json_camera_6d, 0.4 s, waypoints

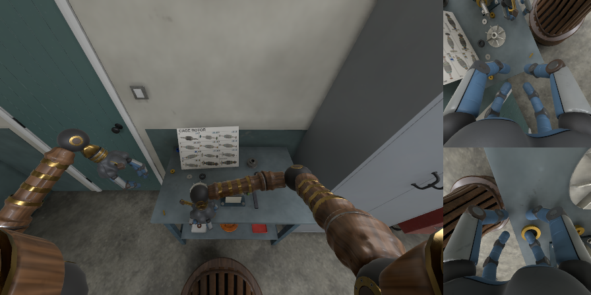R -94 396 830, 0 69 72, 86 -36 35, 58, tips 0 -39 179, 38 0 179, 0 39 179, -39 0 179. L -396 150 701, 42 62 66, 27 61 -75, 47, tips 0 34 178, 33 0 179, 0 -33 179, -33 0 179. Base. Head 0 46. Camera 896, 0 -69 -72
{"right": {"position": [-0.094, 0.396, 0.830], "rotation": [-0.502, -0.624, 0.599, 0.865, -0.359, 0.351], "gripper": 0.058, "thumb": [0.000, -0.039, 0.179], "index": [0.038, 0.000, 0.179], "middle": [0.000, 0.039, 0.179], "ring": [-0.039, 0.000, 0.179]}, "left": {"position": [-0.396, 0.150, 0.701], "rotation": [0.865, -0.494, -0.086, 0.271, 0.605, -0.749], "gripper": 0.047, "thumb": [0.000, 0.034, 0.178], "index": [0.033, 0.000, 0.179], "middle": [0.000, -0.033, 0.179], "ring": [-0.033, 0.000, 0.179]}, "base": [0.000, 0.000, 0.000], "head": [-0.002, 0.804]}

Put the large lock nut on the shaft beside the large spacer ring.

{"right": {"position": [-0.094, 0.387, 0.818], "rotation": [-0.502, -0.624, 0.600, 0.865, -0.358, 0.351], "gripper": 0.058, "thumb": [0.000, -0.039, 0.179], "index": [0.038, 0.000, 0.179], "middle": [0.000, 0.039, 0.179], "ring": [-0.039, 0.000, 0.179]}, "left": {"position": [-0.396, 0.150, 0.702], "rotation": [0.865, -0.494, -0.086, 0.271, 0.605, -0.749], "gripper": 0.048, "thumb": [0.000, 0.034, 0.178], "index": [0.034, 0.000, 0.179], "middle": [0.000, -0.034, 0.179], "ring": [-0.033, 0.000, 0.179]}, "base": [0.000, 0.000, 0.001], "head": [-0.004, 0.807]}
